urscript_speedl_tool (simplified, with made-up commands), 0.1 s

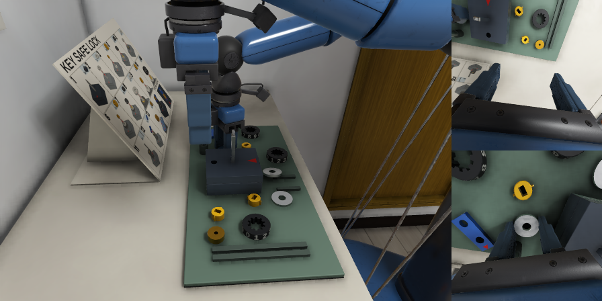R 2 397 608, 0 100 0, 45 0 -89, 40. L -35 201 387, 0 100 0, 8 0 -100, 87. Base. Camera 426, 1 55 83, 100 -1 0

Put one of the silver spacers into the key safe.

right: speedl(in_tool([0.002, 0.001, -0.179, 0.00, 0.00, 0.00]), a=5)
right: rq_move(179)
left: speedl(in_tool([0.029, 0.049, 0.169, 0.00, 0.01, -0.55]), a=5)
left: rq_move(127)
set_base([0.000, 0.000, 0.00])
